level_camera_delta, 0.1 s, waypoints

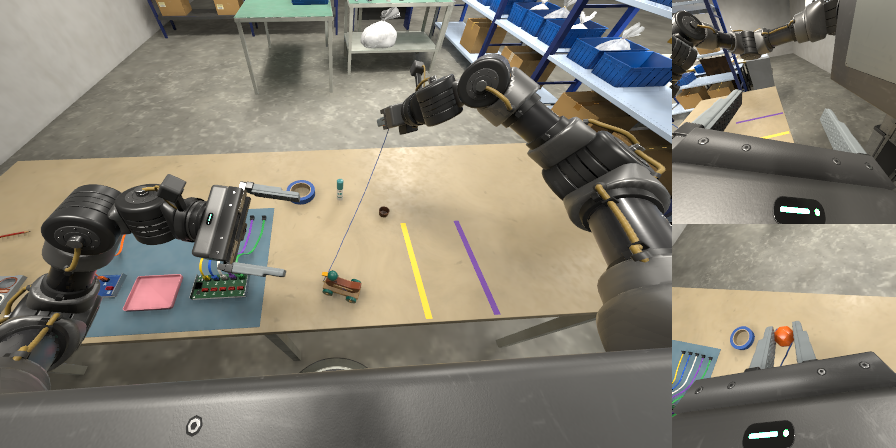R 140 366 623, -31 62 72, 92 0 39, 24. L -79 306 206, 99 7 -12, -14 35 -93, 110. Base. Head -3 54. Camera 707, 0 81 59, 100 0 0

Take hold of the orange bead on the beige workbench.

R601497469498514499476 L500500499 B500500500 E498500
